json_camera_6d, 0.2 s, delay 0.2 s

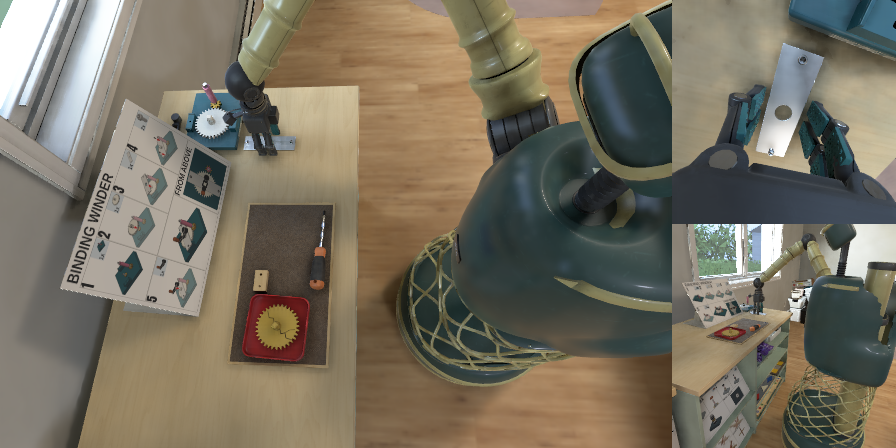R -186 -232 1081, 7 37 93, 5 -93 37, 56. Base. Camera 1668, -8 -37 -93
{"arm": {"position": [-0.186, -0.232, 1.081], "rotation": [-0.996, -0.022, 0.082, 0.051, -0.929, 0.366], "gripper": 0.056}, "base": [0.000, 0.000, 0.000]}

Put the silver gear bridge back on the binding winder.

{"arm": {"position": [-0.188, -0.231, 1.081], "rotation": [-0.996, -0.022, 0.082, 0.050, -0.929, 0.366], "gripper": 0.044}, "base": [0.000, 0.000, 0.000]}
